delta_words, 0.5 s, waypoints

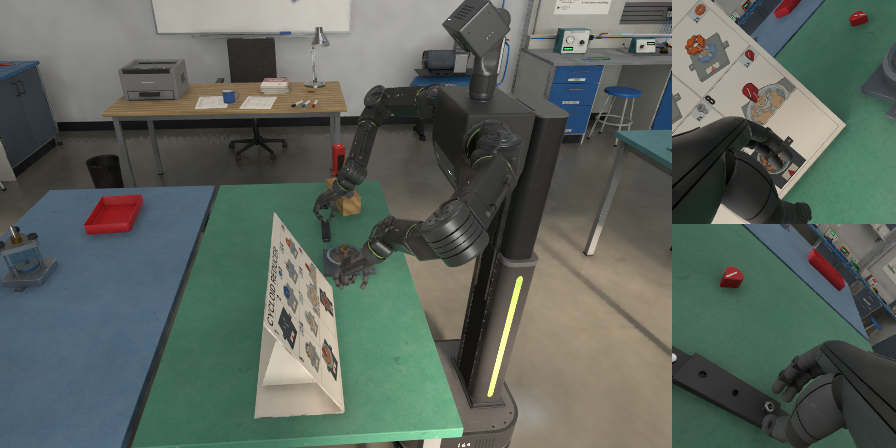R -36 820 1416, 0 100 0, -99 0 10, 20, tips 12 23 104, 20 56 105, 5 56 105, -8 34 56, -18 33 50. L 45 765 964, 0 100 0, 99 0 -11, 42, tips 12 -12 104, 20 -67 105, 5 -67 105, -8 -34 55, -18 -33 50. Base. Camera 854, 0 51 86, 100 0 0

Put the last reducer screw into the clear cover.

R right 1 down 11 near 2 tipaway 0 close 2t500502500i500498500m500498500r500500500l501500500 L right 0 open 1t500500500i500500500m500500500r500500499l500500500
